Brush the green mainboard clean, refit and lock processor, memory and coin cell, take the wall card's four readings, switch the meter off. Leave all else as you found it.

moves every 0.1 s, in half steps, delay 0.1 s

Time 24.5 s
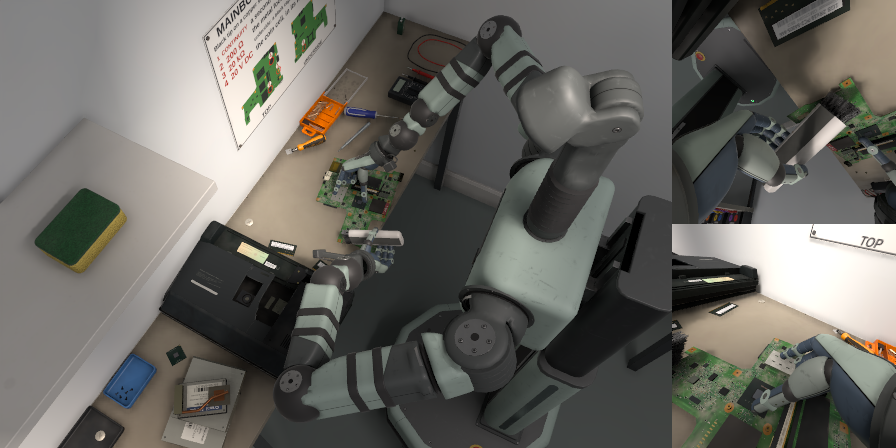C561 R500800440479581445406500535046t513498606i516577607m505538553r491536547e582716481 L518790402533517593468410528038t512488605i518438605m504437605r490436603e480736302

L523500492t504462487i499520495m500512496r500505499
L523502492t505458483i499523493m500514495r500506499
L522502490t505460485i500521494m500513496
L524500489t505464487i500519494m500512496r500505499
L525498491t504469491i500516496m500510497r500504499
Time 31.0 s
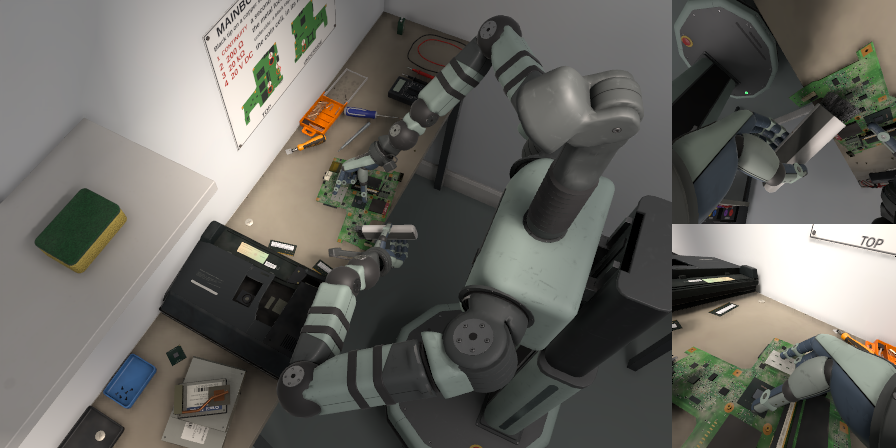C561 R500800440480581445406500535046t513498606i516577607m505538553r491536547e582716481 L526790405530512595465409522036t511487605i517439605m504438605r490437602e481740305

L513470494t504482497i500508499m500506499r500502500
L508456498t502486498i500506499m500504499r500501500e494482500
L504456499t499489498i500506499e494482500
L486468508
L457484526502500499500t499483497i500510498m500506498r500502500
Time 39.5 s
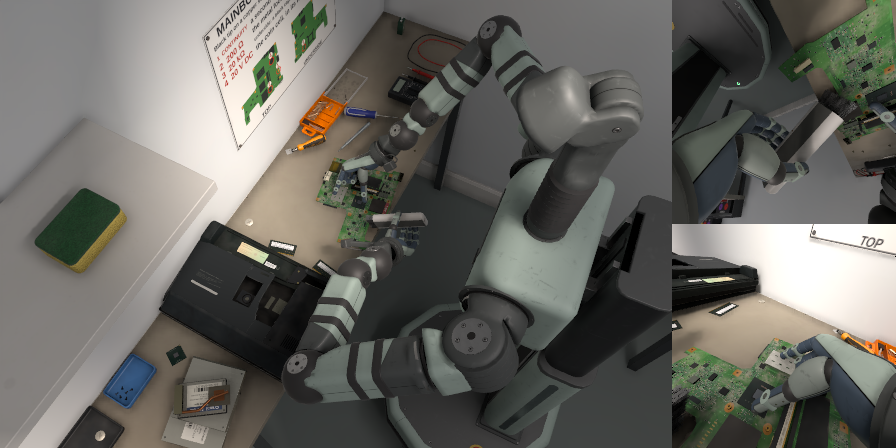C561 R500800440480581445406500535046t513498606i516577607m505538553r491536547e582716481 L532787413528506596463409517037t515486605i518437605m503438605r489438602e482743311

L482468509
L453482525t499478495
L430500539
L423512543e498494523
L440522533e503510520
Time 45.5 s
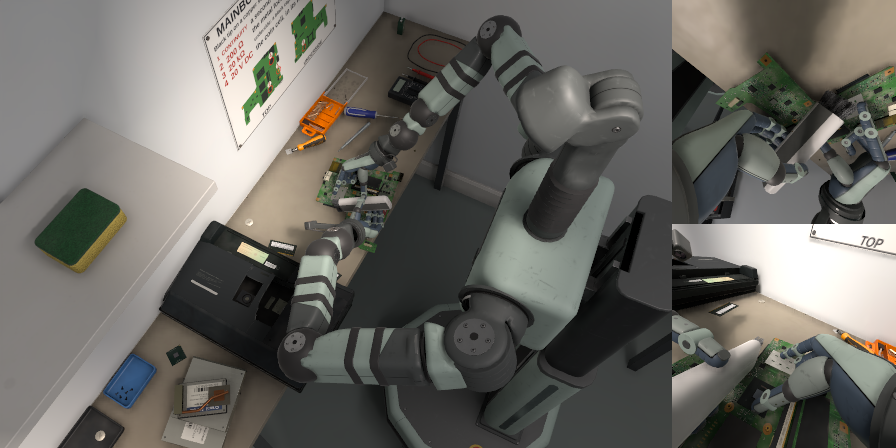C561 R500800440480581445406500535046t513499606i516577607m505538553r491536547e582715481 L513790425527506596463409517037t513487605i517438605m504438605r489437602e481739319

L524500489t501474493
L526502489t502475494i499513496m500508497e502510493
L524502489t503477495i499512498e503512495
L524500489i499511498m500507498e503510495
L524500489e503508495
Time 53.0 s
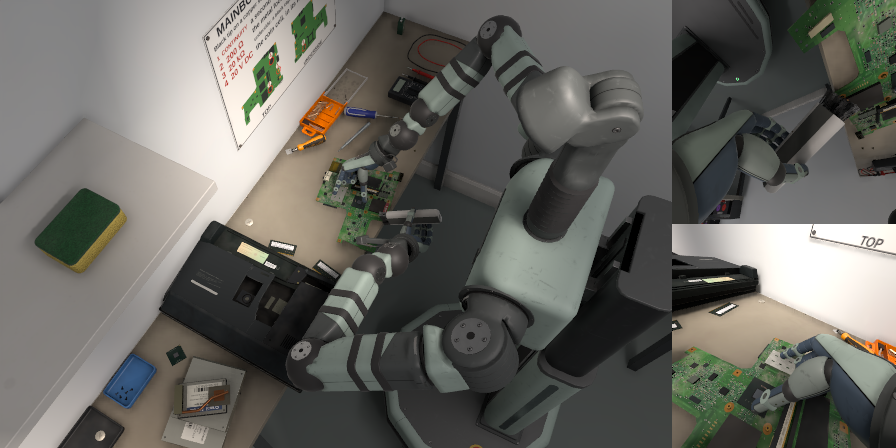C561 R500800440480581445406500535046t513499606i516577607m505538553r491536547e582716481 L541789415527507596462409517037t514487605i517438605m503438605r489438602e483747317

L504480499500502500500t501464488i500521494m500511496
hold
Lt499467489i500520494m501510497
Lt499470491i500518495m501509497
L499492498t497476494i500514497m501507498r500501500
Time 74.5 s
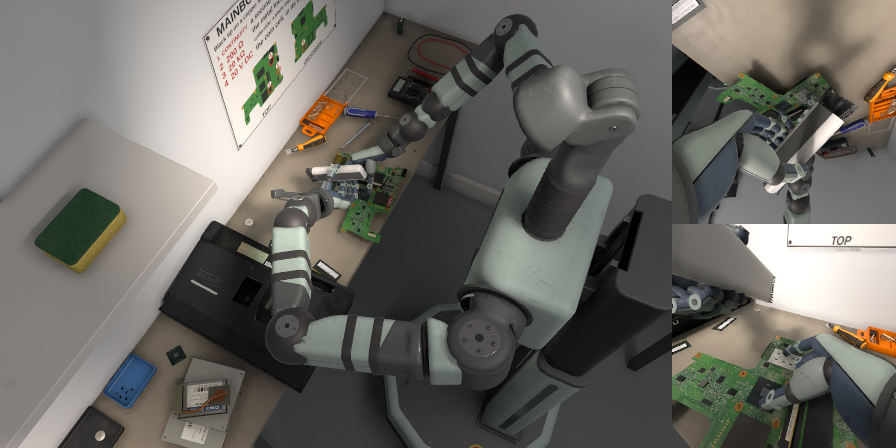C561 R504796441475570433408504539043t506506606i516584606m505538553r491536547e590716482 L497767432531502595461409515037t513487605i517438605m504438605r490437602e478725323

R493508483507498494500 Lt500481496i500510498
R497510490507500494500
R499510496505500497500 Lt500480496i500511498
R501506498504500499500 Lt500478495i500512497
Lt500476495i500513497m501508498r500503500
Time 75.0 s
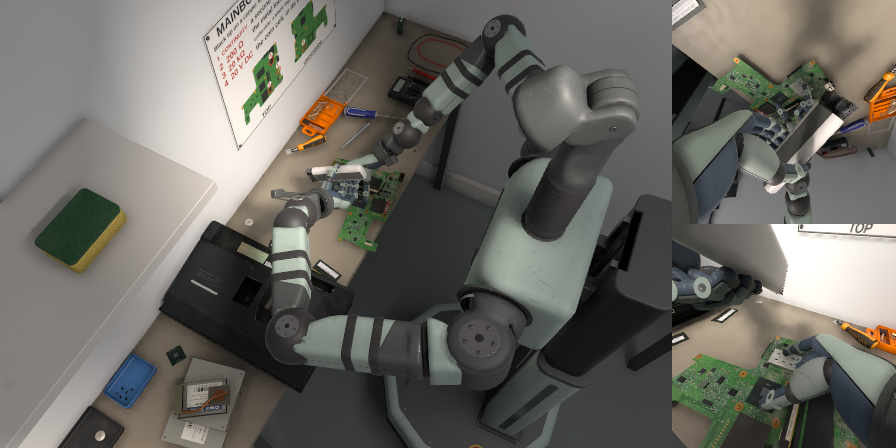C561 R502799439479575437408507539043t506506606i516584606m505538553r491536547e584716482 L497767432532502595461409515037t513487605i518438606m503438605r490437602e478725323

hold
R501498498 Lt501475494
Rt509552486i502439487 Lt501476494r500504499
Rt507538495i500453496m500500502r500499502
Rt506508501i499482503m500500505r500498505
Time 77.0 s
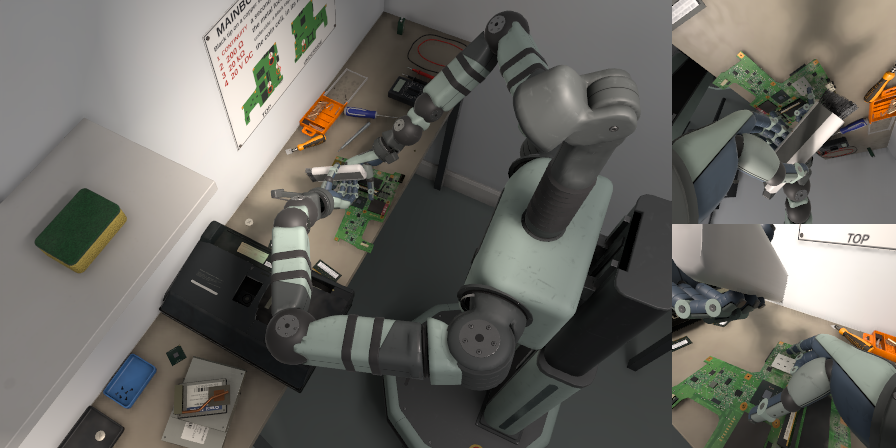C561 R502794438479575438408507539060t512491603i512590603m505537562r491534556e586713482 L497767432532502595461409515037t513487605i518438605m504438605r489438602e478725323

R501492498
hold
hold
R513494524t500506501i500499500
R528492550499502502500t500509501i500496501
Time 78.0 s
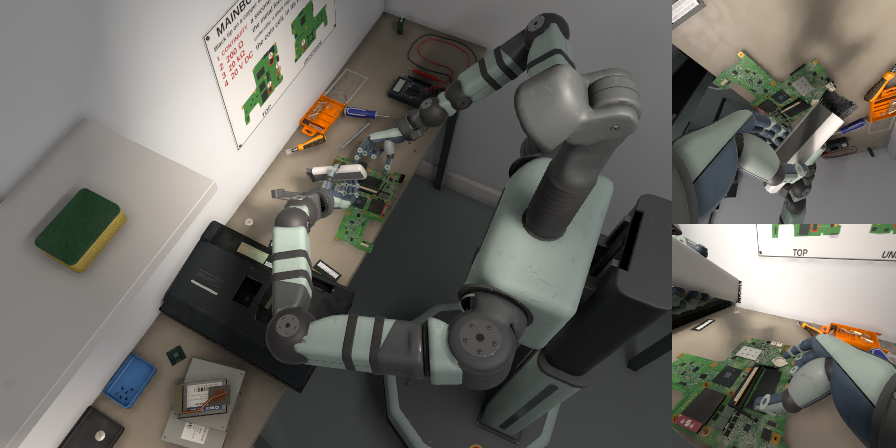C561 R516793457464569437413498548044t513501604i513578605m505537562r491534556e607716482 L498766432532502595461409515037t513487605i518438605m504438605r489438602e478725323

Rt500499500i500499500m500501500r500499500 L498532499500504500500
R499498498500500500500t500495499m500500501 L498540501500506500500
Rm500500501r500500501 L501542502500506500500
L502540501500506500500
L502536501502504499500
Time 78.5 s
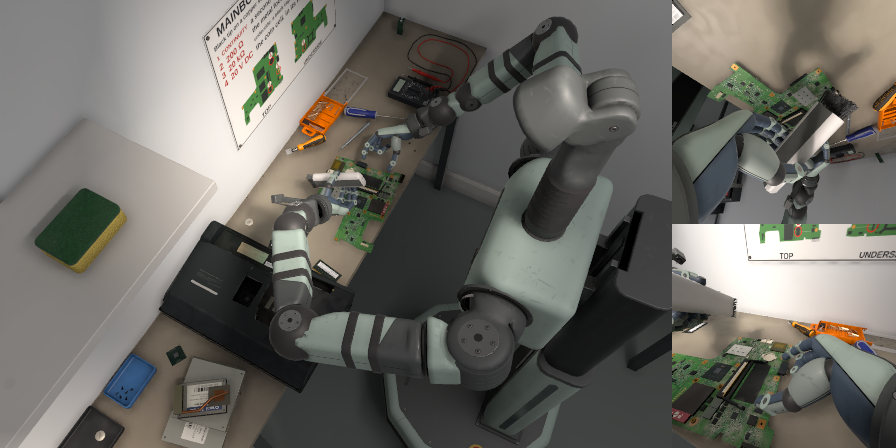C561 R518794460460567437414496551042t513502604i513576606m505537563r491533556e612718481 L497776433536502593462409517037t513487605i518438605m504438605r489438602e478728326

L502522499
L499506498500500500500
L501498498t501477495i499513497
hold
R501500498
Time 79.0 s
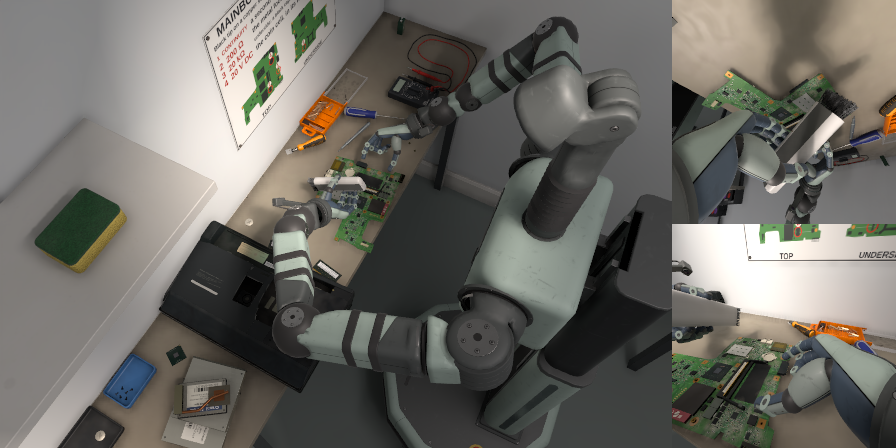C561 R518794460460567437414496551042t513502604i513577606m505537562r491534556e612718481 L497780433537502593462409517037t513487605i518438605m504438605r489438602e479731327

R501512498
R501526498
R501532498
R501530498
R501518498
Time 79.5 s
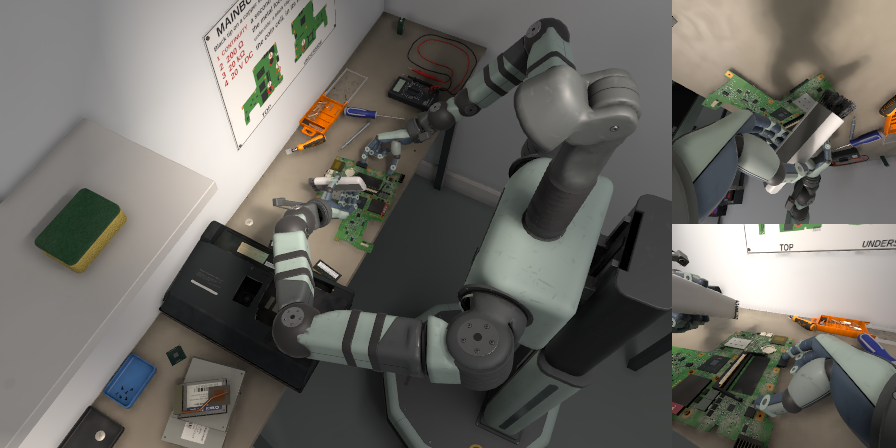C561 R518799460460567437414496551042t513502604i513577606m505537562r491534556e608719482 L497780433537502593461409517037t513487605i517438605m504438605r489438602e479731327

R503510497
hold
Ri497500500
Rt498500501 L499502498500502500500
Ri497500499 L498512499502506499500
Rt497500500i496500499 L496522499503510497500
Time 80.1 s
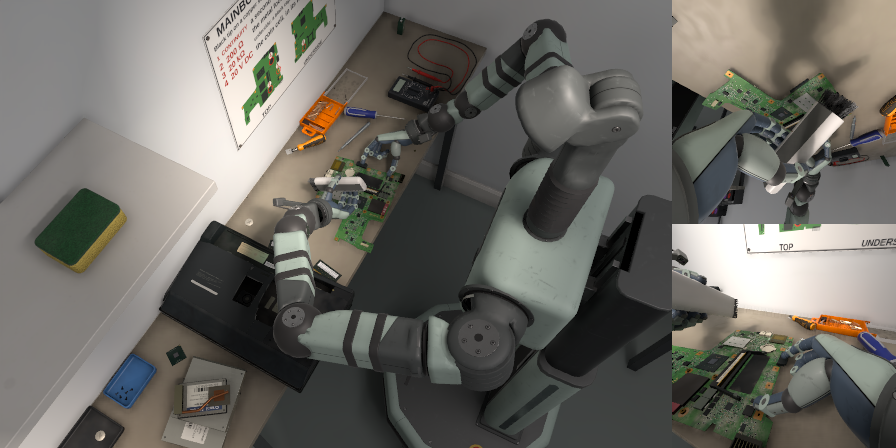C561 R518800460459566437414494551043t514501604i514577606m505537562r491534556e606720482 L498780433537502593462409517037t513487605i517438605m504438605r489438602e479731328

Rt497501500i497499500 L497536497503508497500
Rt499510500i499491501m500500498r500500498 L499542496
Rt499516500i499485500m500500497 L505536497
R503510497t499513500i499487500r500500497 L509524495
Rt499510500i499489500m500500497 L514512492
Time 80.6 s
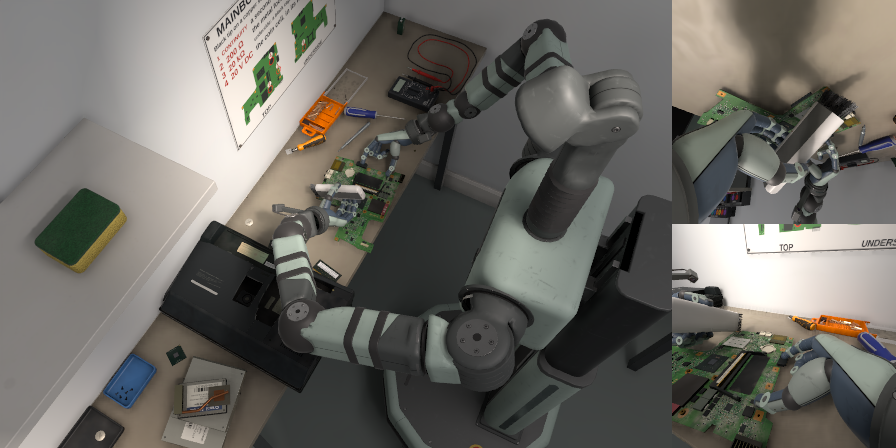C561 R518800460459566437414494551039t514504605i514575606m505537561r491534554e606720482 L497788433542499591461409517037t513487605i517438605m504438605r489438602e481735331

Rt499507500i499495500r500500498 L520504489
Rt498504500i498498500m500500497r500500498 L524500487e500514485
Rt498503500i498499500r500500498 L524500487t504476495i500511497m499507497r501503500
Rt498502500i498500500m500500498r500501498 L522498488
Rt498501500i498501500m501500500r500501499 L522496488
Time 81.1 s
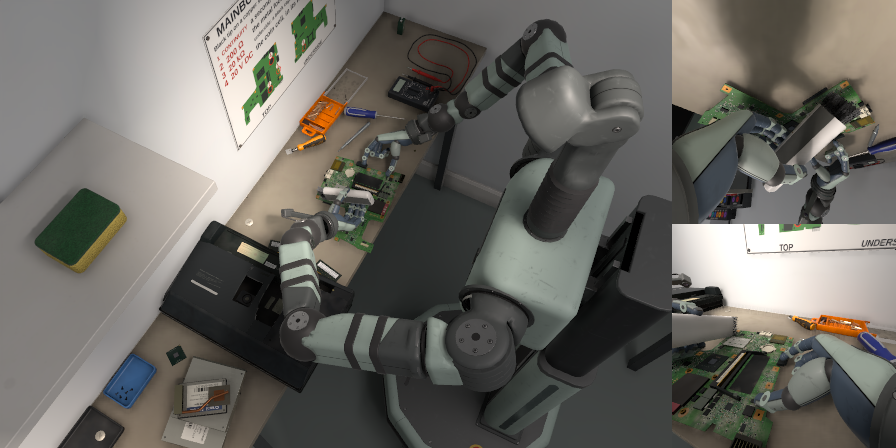C561 R518800460459566437414494551038t515504605i515572606m505537557r491534551e606720482 L502790431542499591462409517037t511488605i518439605m504438605r490437602e481738327

Rt498500500i498502500m500500501r500500501 L524496489t505472493i499513497m500508498r500504499
Rm500500502r500500502 L524498489t505469491i499515496m500509497
Rt498499500m500500502 L522500488t505468491i499516496m500510497r500504499
Ri498503500m500500502r500500502 L522500488
Rm500500502 L522500488t505469491i500515496
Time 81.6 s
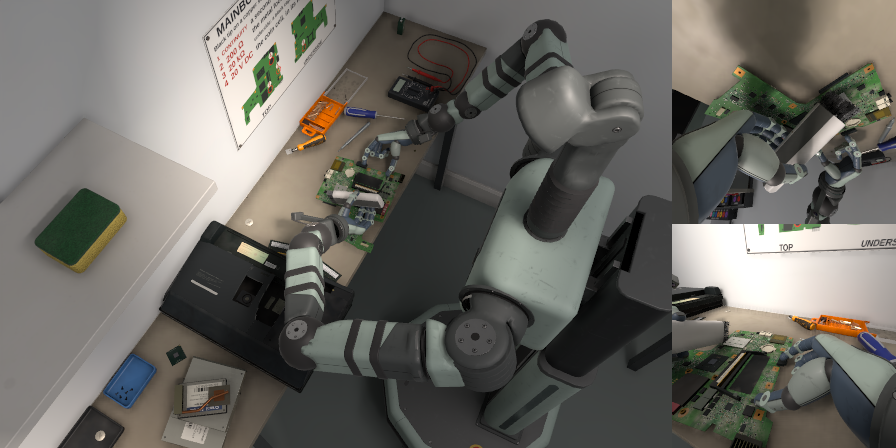C561 R518800460459566437414494551038t515504605i515572606m505537558r491534552e606720482 L508789428542499591462409517037t512487605i517439605m503438605r490437602e481738324

L524500489t505471493i500514497m501509498
Rr500500501 L524502489t505474494i500512497m501508498r500503500
Rm500500501 L524502489t504477495i499511498m500507498
L524502487t504480496i499509498m500506498r500502500
L522498488t504483497i499507498
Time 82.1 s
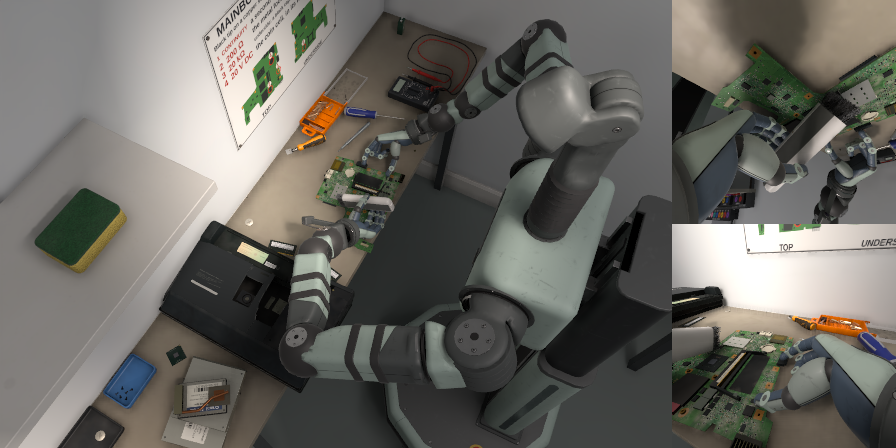C561 R518800460459566437414494551038t515504605i515573606m505537560r491534553e606720482 L514790425542499591462409517037t512488605i518439605m504438605r490437603e481740321

L516480491t504484498i500507499m500505499
L511462495t505478496i500509498m500506498r500503499
L505456497t503471493i500514497m500508498r500504499
L494460502t501468490i500518495m500510497
L457474518
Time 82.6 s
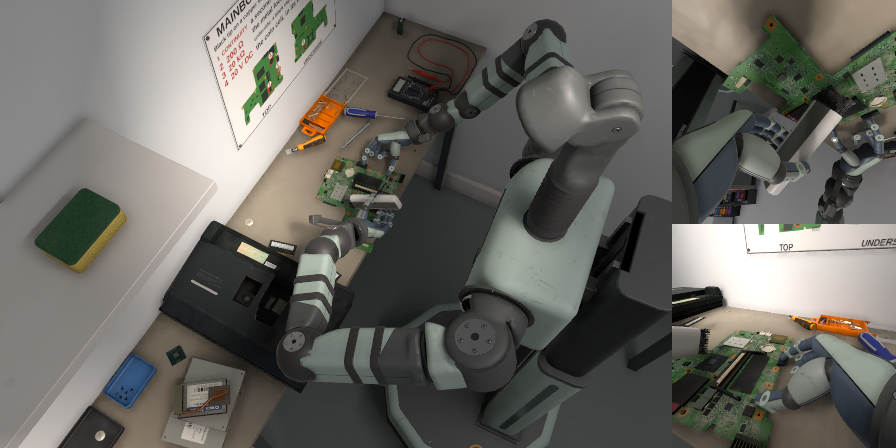C561 R518800460459566437414494551038t515504605i515573606m505537560r491534554e606720482 L518784423542500591461409517037t516487605i517437605m503438605r490439602e480738319

L420492534t499471491
L402506543t498472492i499517496m501509497
L405516540t498475493i499516496
Rt498500499i497501499 L440528524t498477495i500514497m501507498r500502500
Rt498501500m500500499r500500499 L479538508t497480496i500512498
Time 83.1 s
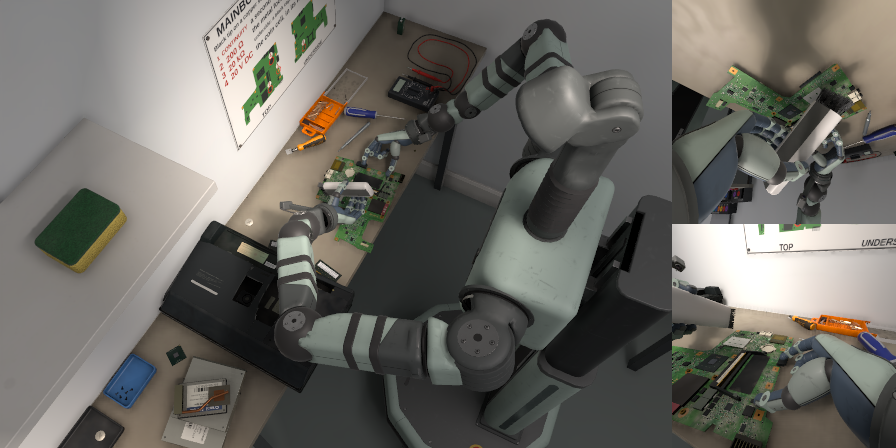C561 R518800460459566437414494551038t515504605i515573606m505537560r491534554e606720482 L500782432542500591461410518036t515486605i517437605m503438605r490439602e480732328

L503536497t497482497i500511498m500506499r500501500
Rt498501500 L511526493t498483497i500510498
Rt498500500i498501500 L516514491t499483497i500509498m500505499
L520504489t502480496i500509498m500506498
Ri498502500 L522500488t503477495i500510498m500507498r500503499
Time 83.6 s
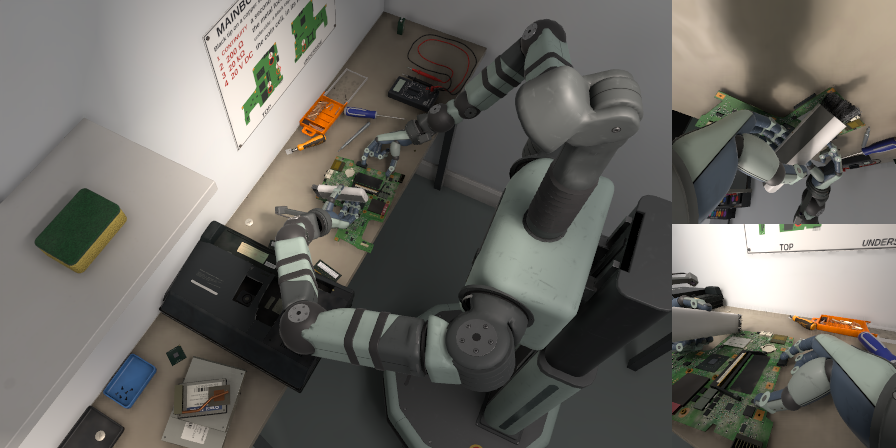C561 R518800460459566437414494551038t515504605i515573606m505537560r491534553e606720482 L499790432542499591461409517037t511488605i517439605m503438605r490437603e481736330

Rt498499500r500500501 L524500487t504474494i500511497
Rm500500501 L524498489t504472493i500513497m500508498r500504499
L522496490t505471493
L524498489r500503500e501512489
L524500487t505472493i499513497
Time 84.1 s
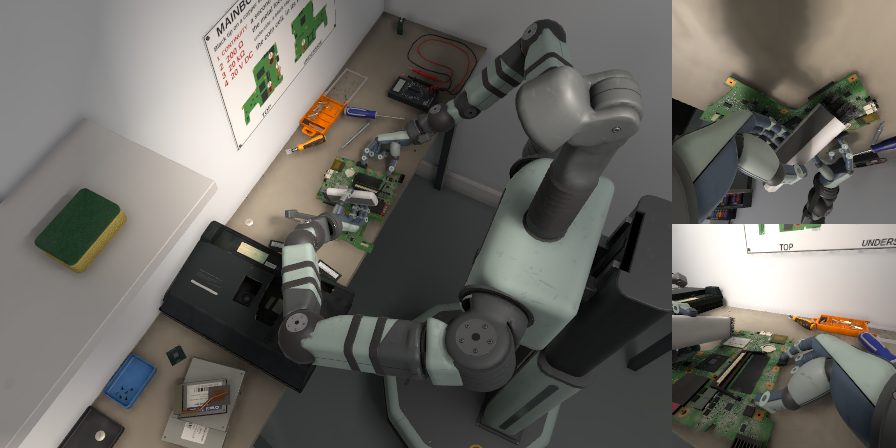C561 R518800460459566437414494551038t515504605i515573606m505537560r491534554e606720482 L505789430542499591462409517037t511488605i518439605m503438605r490437602e481737326

L524500487t506473493i499512497
L522500488t506474494i499511497
L522500490t504476495m500507498r500504499
L524500487t504477495i499511498
L524500487r500503499
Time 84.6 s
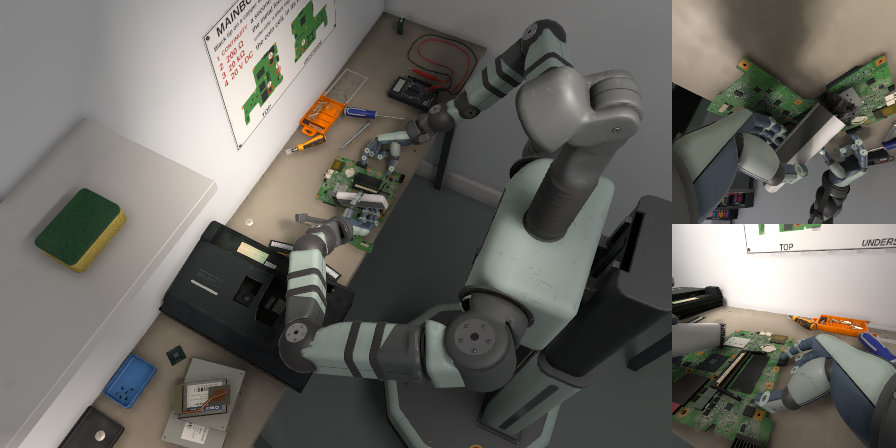C561 R518800460459566437414494551038t515504605i515573606m505537560r491534554e606720482 L511789427542499591462409517037t512488605i518439605m503438605r490437603e481739323

L522502490
L515502494t504478496
Li500510498r500502500
Lt505479496i500509498m500506498
Lt505479496
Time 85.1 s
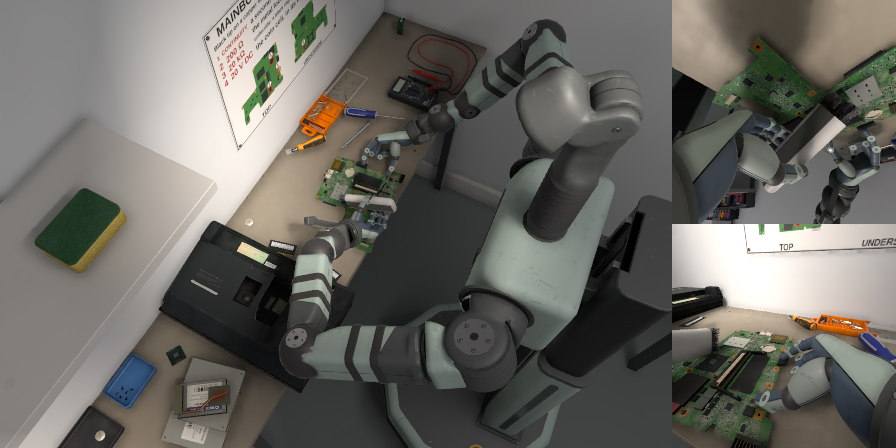C561 R518800460459566437414494551038t515504605i515573606m505537560r491534554e606720482 L515790425542499591461409517037t512488605i517439605m503438605r489437602e481740321

L501500498
L509500494t505476495i500510498m500507498
L516498491t505474494i500511497r500503499
L516480491t505473494i499512497
L511462493t505474494
L505456497t504473493i499513497m500508498
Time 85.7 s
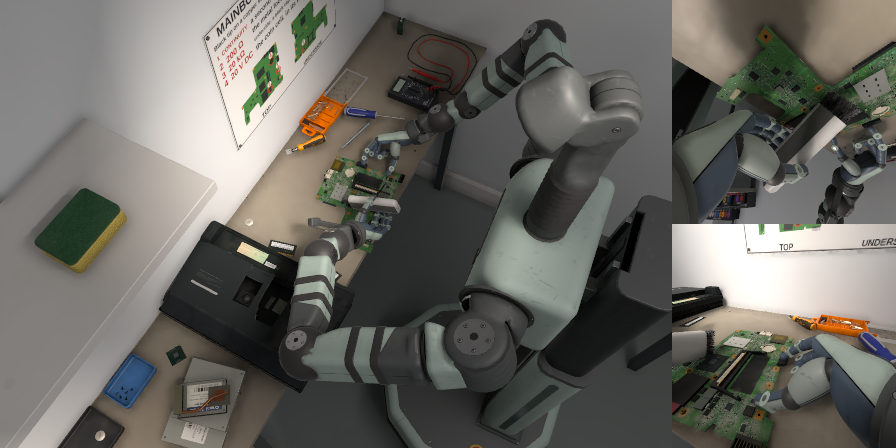C561 R518800460459566437414494551038t515504605i515573606m505537560r491534554e606720482 L518788424542500591461409517037t513488605i518439605m503438605r489438602e481740320

L496460501t501474494
L460474519t499475494i500515497
L421492536
L402506545t498477494
L406516542
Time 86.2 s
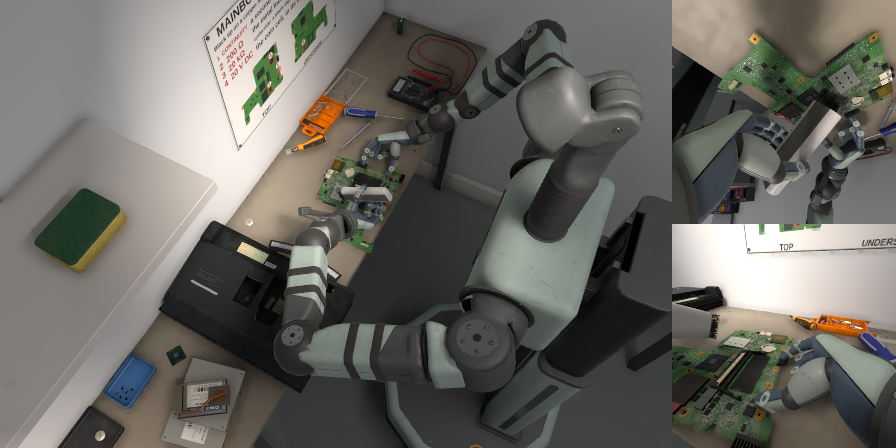C561 R518800460459566437414494551038t515504605i515573606m505537560r491534554e606720482 L510781427542500591461410517036t516486605i517437605m503438605r489438602e479734323

L443528526t498478495i501513497m501507498
L479538508
L503536497
L511526493
L516514491
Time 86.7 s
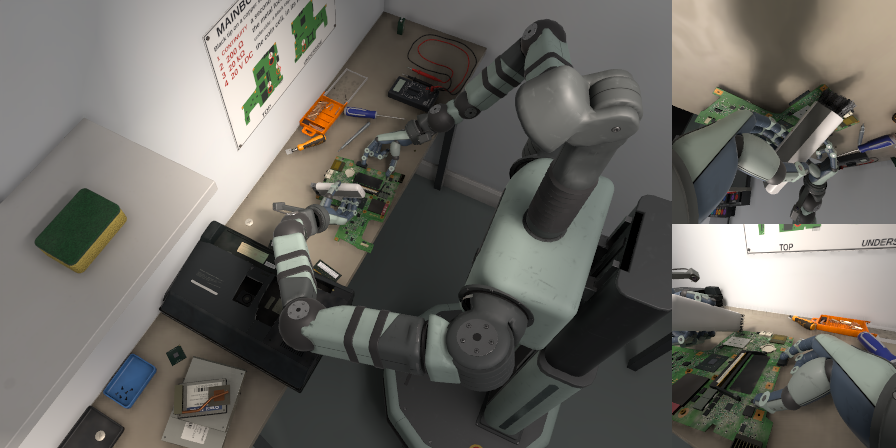C561 R518800460459566437414494551038t515504605i515573606m505537560r491534554e606720482 L498788434542499591461409517037t514487605i518438605m503438605r489438602e481735331

L520506489t501475494i499513497m500508498
L522500488t503473493
L524500487i499513497
L524498489t504473493
L522496490e501512489
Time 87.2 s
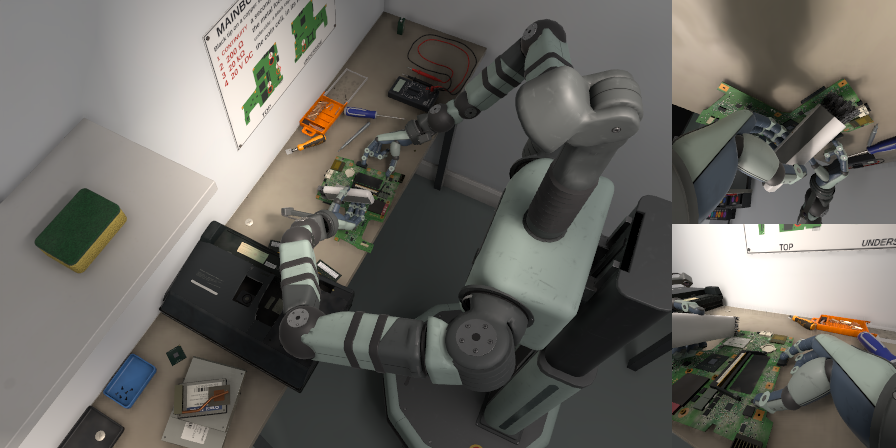C561 R518800460459566437414494551038t515504605i515573606m505537560r491534554e606720482 L503790431542499591461409517037t511487605i517439605m503438605r489437602e481737328

L524496489e501512489
L524498487t505474494r500503500
L522500488
L522500488
L524500489t506475495i500511498
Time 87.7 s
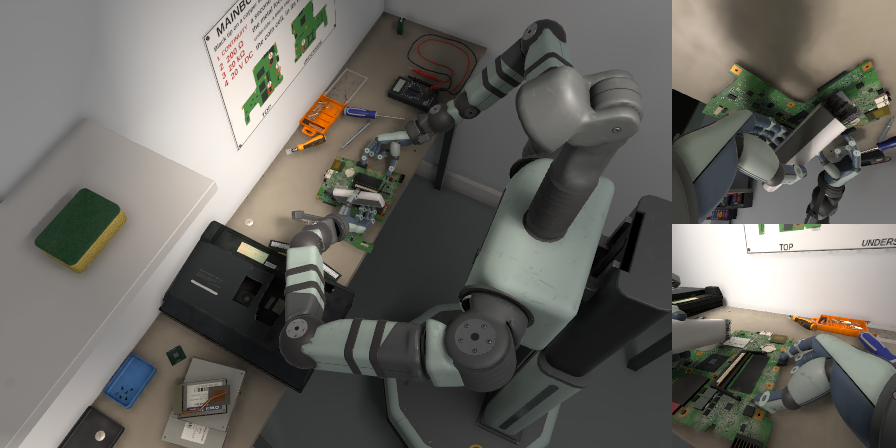C561 R518800460459566437414494551038t515504605i515573606m505537560r491534554e606720482 L509789429542499591462409517037t510488605i517439605m503438605r489436602e481739325

L524500489t506476495
L522502490m500507498
L522504488t506477495i499510498
L522502488
L524500487
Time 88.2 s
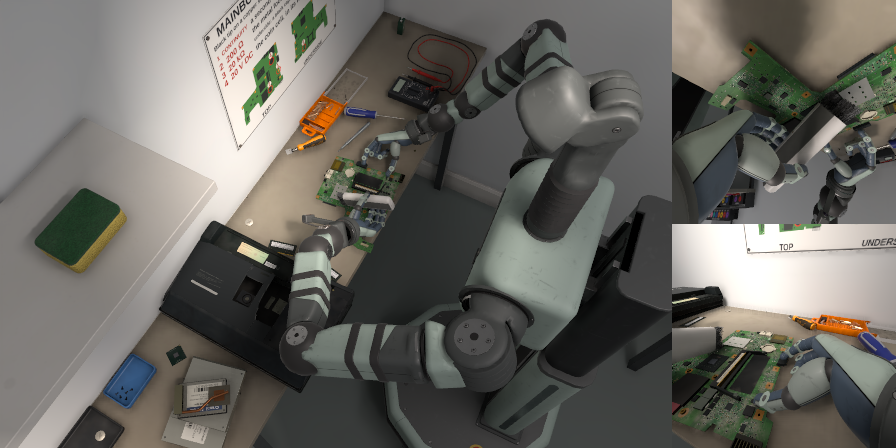C561 R518800460459566437414494551038t515504605i515573606m505537560r491534554e606720482 L515790426542499591462409517037t512488605i518439605m503438605r489437602e481740322

L524500489
L522496490
L518480491t505476495i500511497
L511464493
L503456497t504475494i500512497m500507498
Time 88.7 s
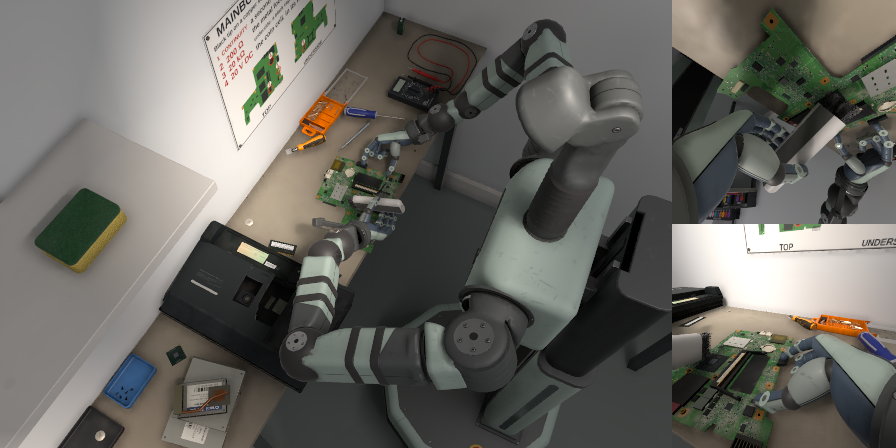C561 R518800460459566437414494551038t515504605i515573606m505537560r491534554e606720482 L520788424542500591461409517037t513487605i517438605m503438605r489437602e481740320

L497458503t501474494i500515497m500508498r500503500
L471474516t500472492i500516496m500509497
L444488531t499471492i500517496
L430498539t499472492r501503499
L430504539t498473493
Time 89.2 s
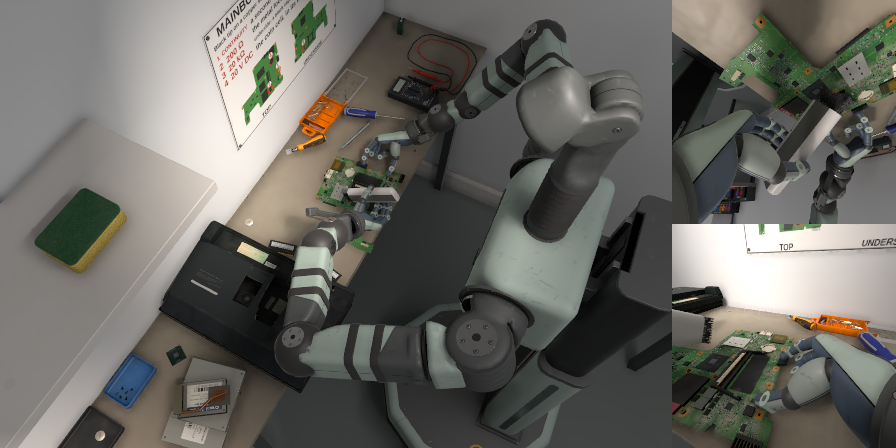C561 R518800460459566437414494551038t515504605i515573606m505537560r491534554e606720482 L515780427542500591461410517036t516486605i518437605m503438605r489439603e479735322

L430510539t498474493i499516496
L435514536t498475494i499515497m501508498r500502500
L459528523t498477495i500513497m501507498
L486540508t497479495
L503536497t497481496i500512498m501507498
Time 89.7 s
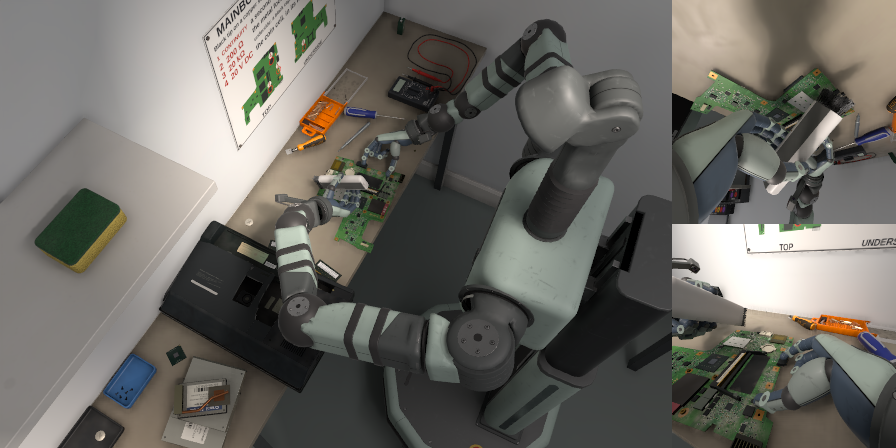C561 R518800460459566437414494551039t515504605i515573606m505537560r491534554e606720482 L499784437542500591461410518037t515486605i517437605m503438605r489438603e481733333

L511526493t498482496i500511498m500506498
L516512491t499479495i499512497m500507498
L520504489t501475494
L514500492t503471493i499513497m500508498r500504499
Lt504468491i500515496m500509497r500505499
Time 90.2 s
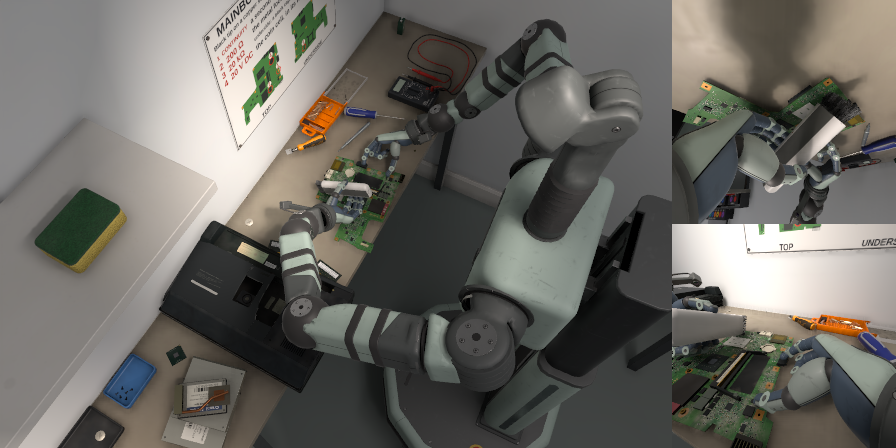C561 R518800460459566437414494551039t515504605i515573606m505537560r491534554e606720482 L501790435542499591461409517037t511488605i517439605m503438605r489437603e482736333

Lt505466490i500516496m500510497
L499500498t505467490
Lt505469491i500515496
Lt505471493i500514497m501509498
L505500497t504475494i500512497m501507498r501504499
L514500492t504478496i499510498
L522498488t503482497i499508499m500505499r500503499
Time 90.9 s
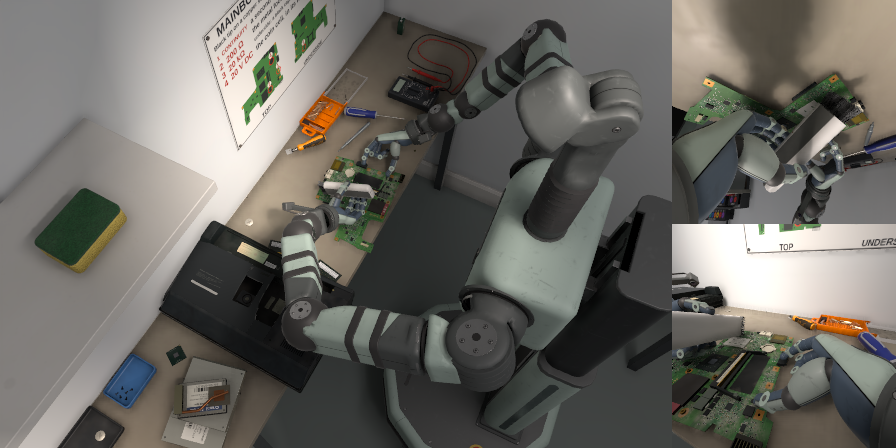C561 R518800460459566437414494551039t515504605i515573606m505537560r491534554e606720482 L503790435542500591462409517037t512488605i518439605m504438605r490437603e482737332

L522496488t503484498i499506499r500502500e500512485
L522496490t503485498m500504499
L524498489t504480497i500508499m500505499
L524500489t505474494i500511497m500507498r500503499
L524500487t506468491i500514496m500508497r500505499
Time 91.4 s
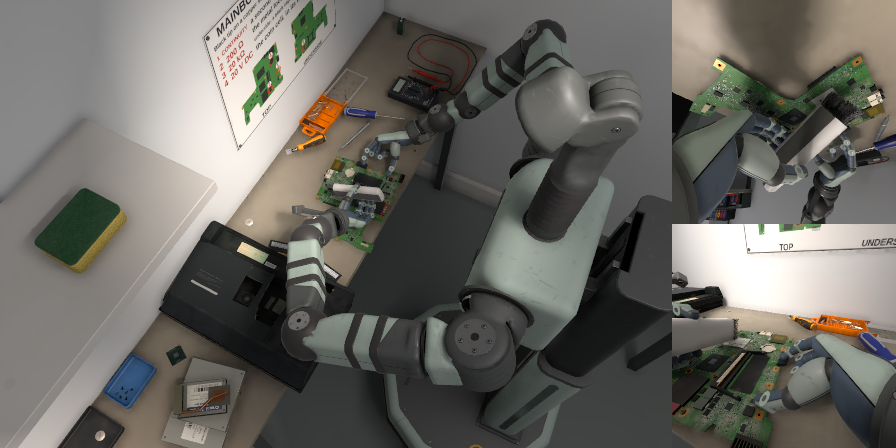C561 R518800460459566437414494551039t515504605i515573606m505537560r491534554e606720482 L509789432542499591462409517038t511488605i518439605m504438605r490437603e482739328

L522500488t506470492i499513496r500504499
L524500487t506472493i499512497m500508498
L524502489
L524504489
L522504488t506474494i499511497m499507498r500503499
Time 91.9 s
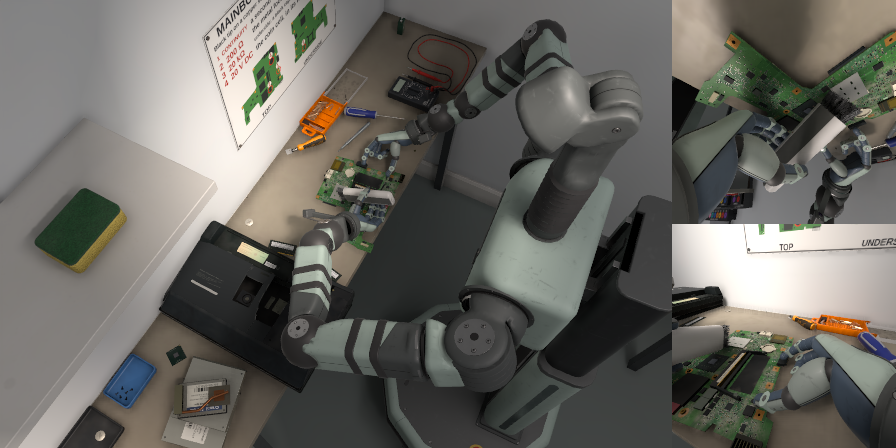C561 R518800460459566437414494551039t515504605i515573606m505537560r491534554e606720482 L515789429542500591462409517037t513488605i517439605m504438605r490437602e482740326

L522500488t504476495i500511498
L524498487t504477495i500510498m500506498
L524500489t505478495r500502500
L520490490t504479496i499510498
L514470492t505478496
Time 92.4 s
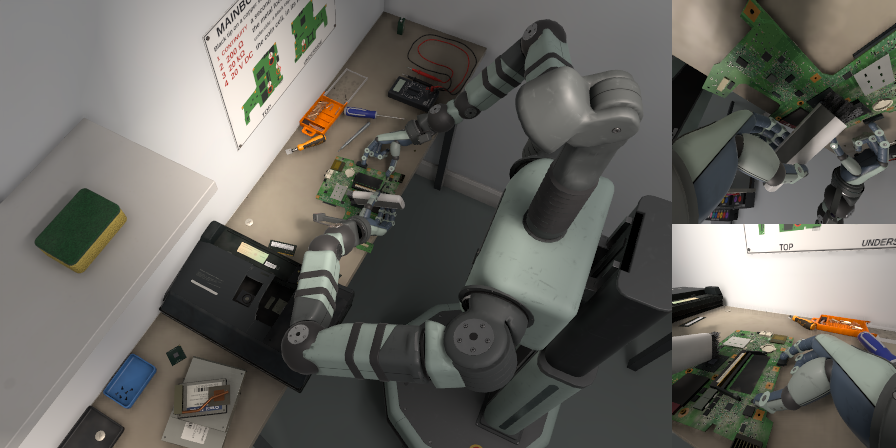C561 R518800460459566437414494551039t515504605i515573606m505537560r491534554e606720482 L521789427542499591462409517037t512488605i518439605m504438605r490437602e482741323

L507456496t505474494i499512497m500507498
L502456499t502473493i500514496m500508498r500503499
L485468506t500473493i500515496
L454482521t499472492i500517496
L432494533t499471492m500509498
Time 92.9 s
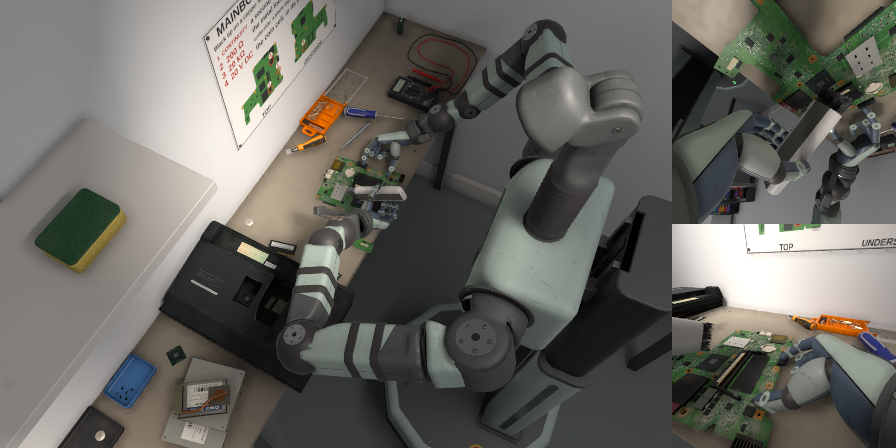C561 R518800460459566437414494551039t515504605i515573606m505537560r491534554e606720482 L520781427542500591461410517036t517486605i517437605m503438605r490439602e480737322

L426500534t498471492
L428506534t498472492
L426510534t498474493i500516496r500502500
L443522526t498477495i500514497m501508498r500502500
L472534512t498479495i500513497m501507498
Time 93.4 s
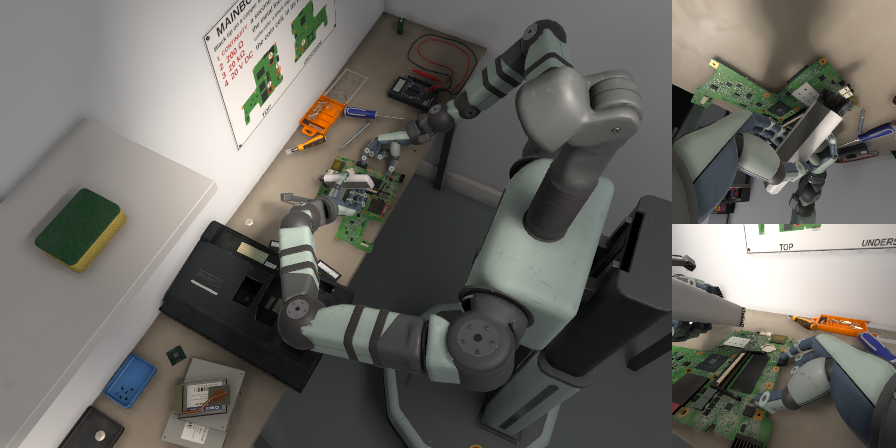C561 R518800460459566437414494551039t515504605i515573606m505537560r491534554e606720482 L501782437542500591461410517036t515486605i517437605m503438605r489438602e481733332

L496540499t498481496i500512498
L507532494t498482496i500511498m500506498r500502500
L514520492t498481496
L518508491t500477495i500512497m500507498
L522502488t503473494i500513497m500508498r500504499
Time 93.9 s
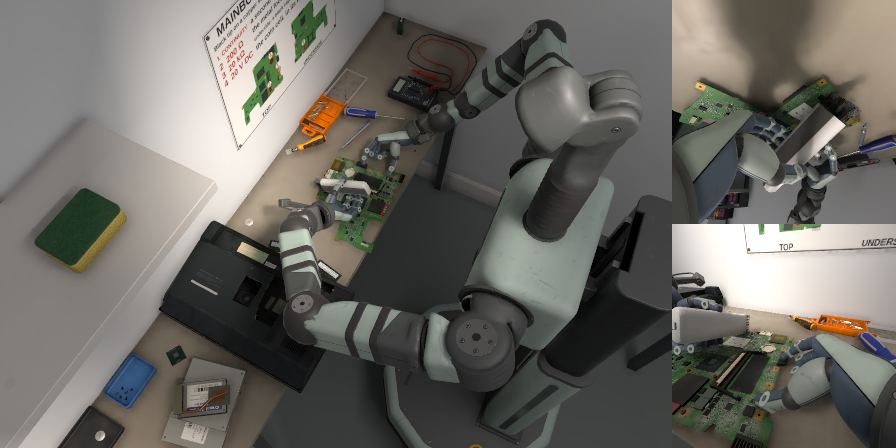C561 R518800460459566437414494551039t515504605i515573606m505537560r491534554e606720482 L501790437542499591461409517037t511488605i517438605m504438605r489437603e483736335

L524498487t504471493i500514497m500509498
L524498487
L524496489t504472493
L524496489t503473494i499513497e501512487
L524498489t503475494i499512497m500508498r500503499
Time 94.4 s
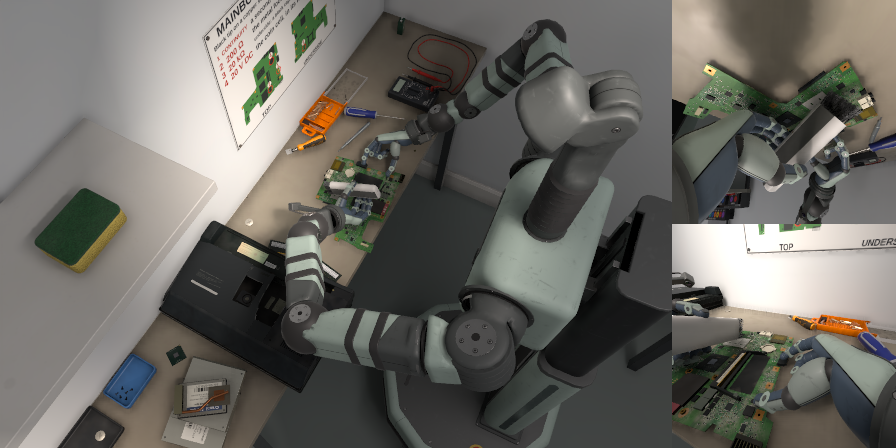C561 R518800460459566437414494551039t515504605i515573606m505537560r491534554e606720482 L507789434542499591462409517037t511487605i518439605m504438605r489437602e482737331

L524500487t504476495i499511497m500507498
L522500488t504478496i499510498
L522500488t505479496i500509498m500506498r500502500
L522500488t505480496
L524500489t505479496
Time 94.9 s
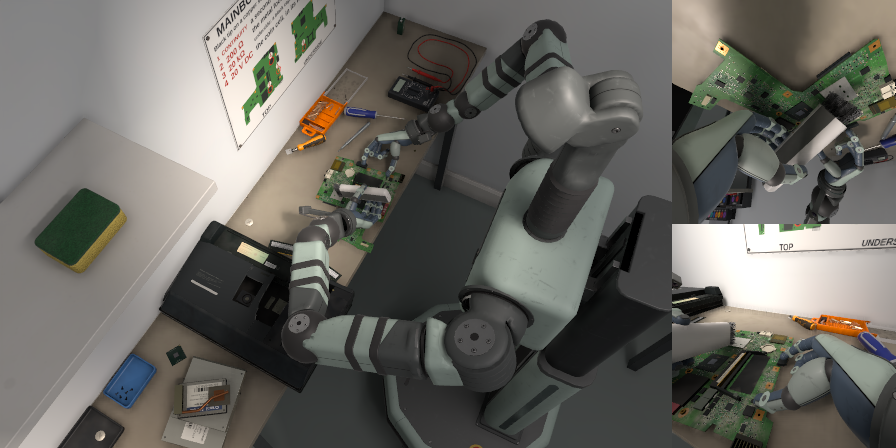C561 R518800460459566437414494551039t515504605i515573606m505537560r491534554e606720482 L513789432542500591462409517037t511488605i518439605m504438605r489436602e482740328

L524502489t505476495i499510498m500507498r500503500
L524504489t505472493i499513497m500508498r500504499
L522500488t504469491i499515496m500509497
L522498488t505468491r500504499
L522500488t505469491
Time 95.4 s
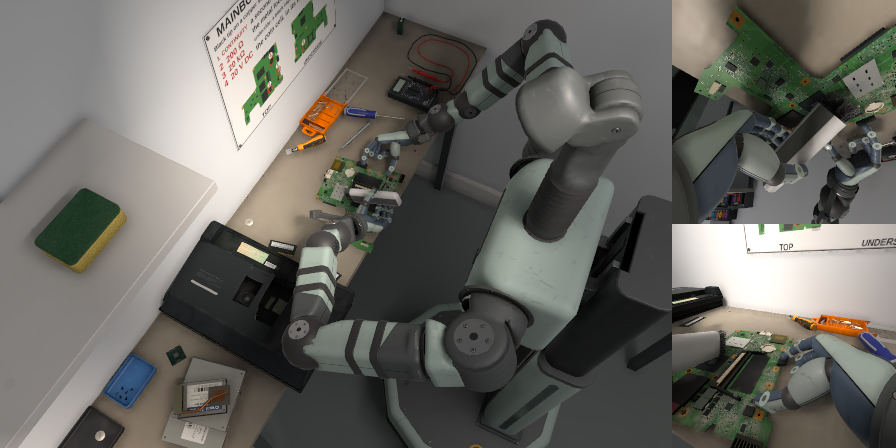C561 R518800460459566437414494551039t515504605i515573606m505537560r491534554e606720482 L519789429542499591461409517037t512487605i517439605m504438605r489437602e482741325

L518500491t504470492
L511500495t505472493i500513497m500508498r501503500
Lt505474494i500512497m500507498
Lt505478496i500510498m500506499r500502500
Lt504480496i499508498
L501490498t504483497i499507499m500505499
